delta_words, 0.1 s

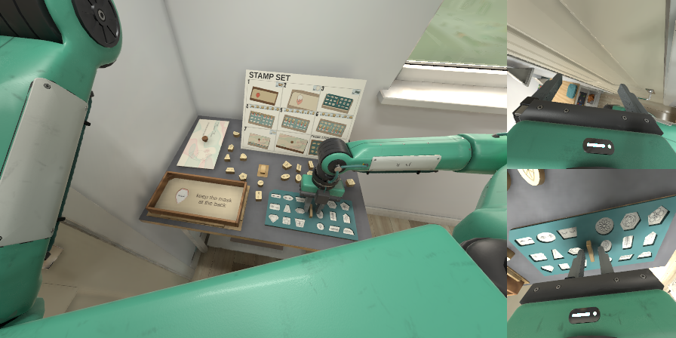R 187 535 255, -4 98 -20, 98 0 -18, 26. L -329 -201 41, -66 52 -54, 0 72 70, 110. Base. Head -12 52. Camera 566, 0 79 61, 100 0 0

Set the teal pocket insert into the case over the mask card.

R down 5 tipaway 0 L right 0 tipaway 0 B500500500
